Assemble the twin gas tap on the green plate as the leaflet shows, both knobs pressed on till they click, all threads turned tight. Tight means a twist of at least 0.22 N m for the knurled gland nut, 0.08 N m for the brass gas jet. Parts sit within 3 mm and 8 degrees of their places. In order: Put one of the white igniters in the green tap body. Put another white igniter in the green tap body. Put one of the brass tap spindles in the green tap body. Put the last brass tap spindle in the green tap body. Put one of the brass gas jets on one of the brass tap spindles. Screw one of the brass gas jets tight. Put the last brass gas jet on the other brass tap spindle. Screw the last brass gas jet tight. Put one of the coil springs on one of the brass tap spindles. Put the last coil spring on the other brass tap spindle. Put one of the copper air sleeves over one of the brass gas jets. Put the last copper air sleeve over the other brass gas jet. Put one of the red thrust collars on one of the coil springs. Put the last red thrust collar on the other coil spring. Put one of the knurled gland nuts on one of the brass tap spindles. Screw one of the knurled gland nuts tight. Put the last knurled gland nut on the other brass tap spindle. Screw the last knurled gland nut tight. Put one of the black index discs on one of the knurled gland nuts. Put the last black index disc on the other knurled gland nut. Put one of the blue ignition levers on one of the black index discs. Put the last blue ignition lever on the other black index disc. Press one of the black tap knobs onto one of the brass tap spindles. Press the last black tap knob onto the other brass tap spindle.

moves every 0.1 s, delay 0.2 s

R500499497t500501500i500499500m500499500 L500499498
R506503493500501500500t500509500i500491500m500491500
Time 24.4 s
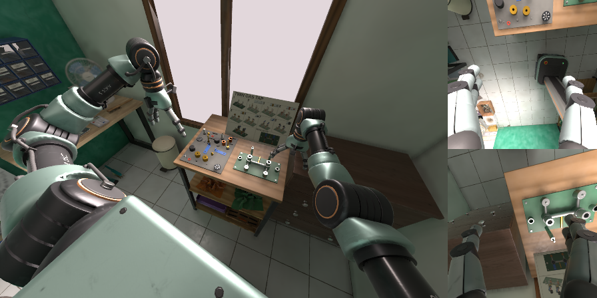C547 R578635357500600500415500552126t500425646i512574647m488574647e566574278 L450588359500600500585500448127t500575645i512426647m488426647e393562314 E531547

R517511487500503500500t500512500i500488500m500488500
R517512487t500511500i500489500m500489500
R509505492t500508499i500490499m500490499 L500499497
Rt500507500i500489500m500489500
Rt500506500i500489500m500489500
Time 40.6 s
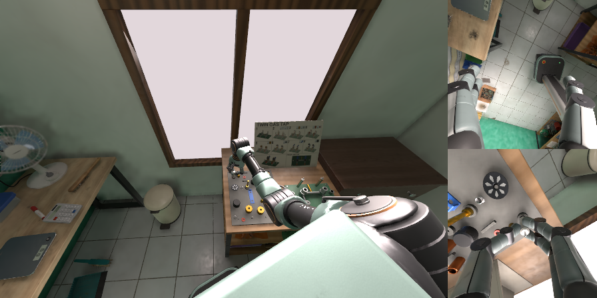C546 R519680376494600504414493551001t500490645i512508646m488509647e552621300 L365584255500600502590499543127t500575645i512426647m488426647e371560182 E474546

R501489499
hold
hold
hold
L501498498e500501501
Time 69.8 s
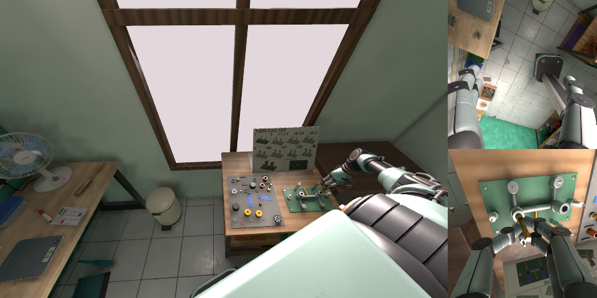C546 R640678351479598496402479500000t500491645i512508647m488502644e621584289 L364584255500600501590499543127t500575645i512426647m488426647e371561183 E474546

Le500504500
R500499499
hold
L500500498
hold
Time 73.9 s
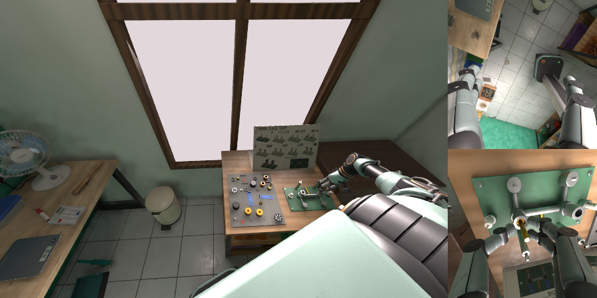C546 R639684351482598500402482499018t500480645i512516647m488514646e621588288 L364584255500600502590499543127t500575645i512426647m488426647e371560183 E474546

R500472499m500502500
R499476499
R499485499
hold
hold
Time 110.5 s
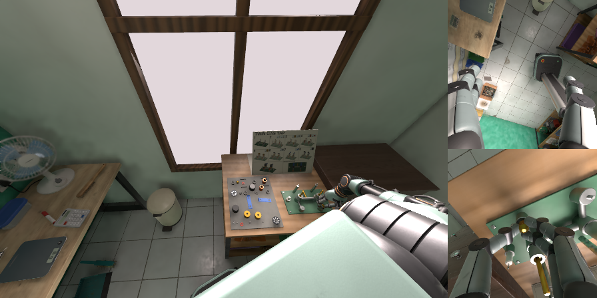C546 R640701335495600502412494548003t500488644i512511646m488505645e622591277 L364584255500600501590499543127t500575645i512426647m488426647e371560182 E474546

R497499497500550500500
R497498497500548500500
R497498498500548500500
R496499499500548500500
R496498499501549500500
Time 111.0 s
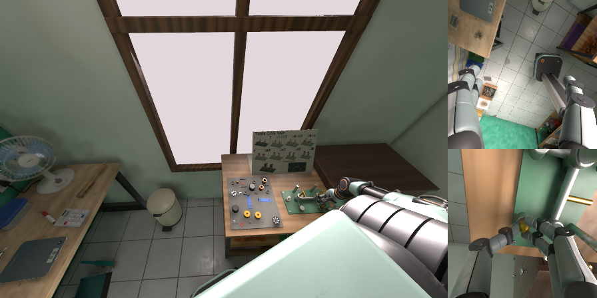C546 R640701335499600505479495598003t500488644i512511646m488505645e624589275 L364584255500600501590499543127t500575645i512426647m488426647e370560182 E474546

R496498499501549500500
R496499500500550501500
R496498501500551501500
R497498501501552500500
R497499502501553500500
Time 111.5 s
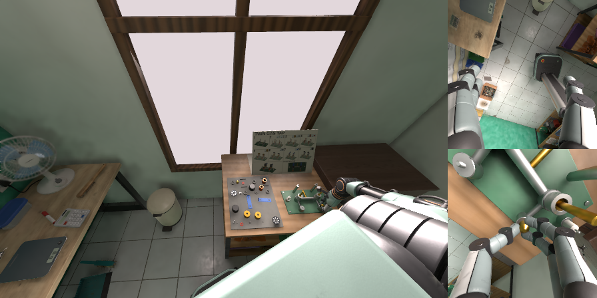C546 R639701335504600504573495568002t500489644i512512646m488505645e624589275 L364584255500600502590499543127t500575645i512426647m488426647e371561183 E474546

R497498502500555500500
R498498502500555500500
R499499503500555500500i500489496m500495498
R499498503500555500500
R500498502500555500500
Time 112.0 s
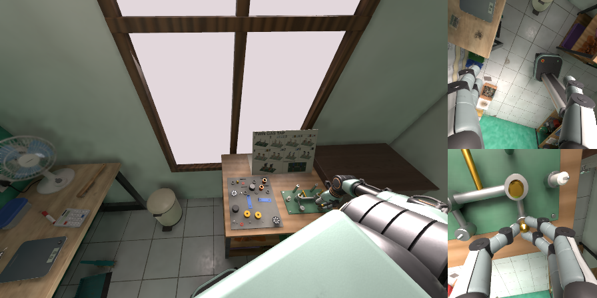C546 R639702335506600498596494472002t500489644i512512646m488505645e622592277 L364584255500600502590499543127t500575645i512426647m488426647e371561183 E474546

R500499502500551500500
R501498501500541500500
R500498500500526500500
R500499500500510499500t500508497i500490496m500497499
Rt500506498i500491497m500498500
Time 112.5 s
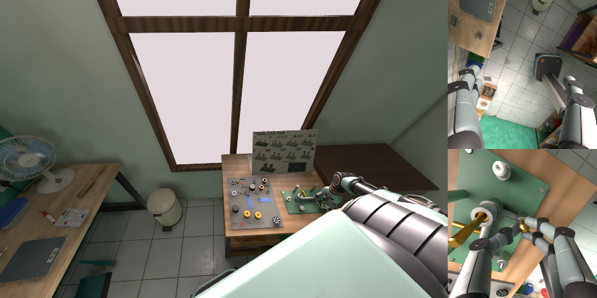C546 R639701336502600494548494412002t500489644i512512646m488505645e620594279 L364584255500600502590499543127t500575645i512426647m488426647e371560183 E474546

R500498500501500500500
hold
hold
hold
R501499500500499500500t500503499i500496499m500499500
R501499500500497500500t500499500i500501500m500501500
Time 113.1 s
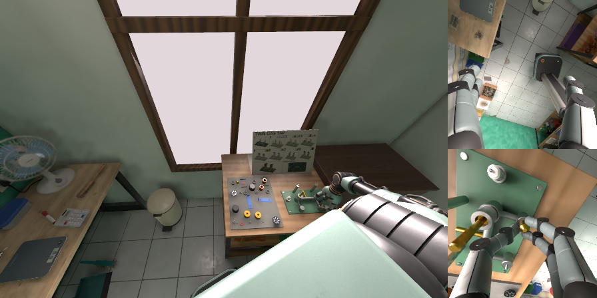C546 R639701336503600495544494410003t500489645i512512647m488505646e620594279 L364584255500600502590499543127t500575645i512426647m488426647e371561183 E474546

R501499500500495500500t500498500i500502500m500502500
R501499500500491500500t500497500i500502500m500503500
R501499499500476500500t500496500i500503500m500504500
R501499498500460500500t500495500i500504499m500511500
R501499498500450500500i500504499m500513500
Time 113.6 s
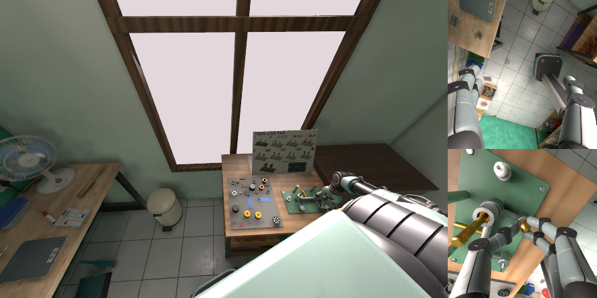C546 R639701336503600495560494421009t500486645i512516647m488508646e621594279 L365585255500600502590499543127t500575645i512426647m488426647e371561183 E474546

R501499497500446500500m500513500
R500500497501444500500t500499501i500501500m500509500
R500500497500444500500i500499500m500501500
R501499497500445500500i500498500m500497500
R501499497500445500500
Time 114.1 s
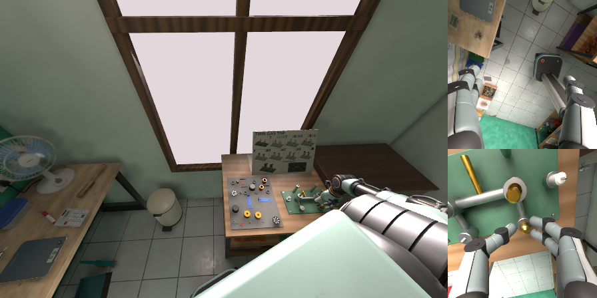C546 R639701336506600500600494498021t500482645i512519646m488521646e622591277 L364584255500600501590499543127t500575645i512426647m488426647e371560183 E474546

R501499497500447500500
R501499498500448500500
R501499498500449500500
R502500498500449500500
R502500498500450500500
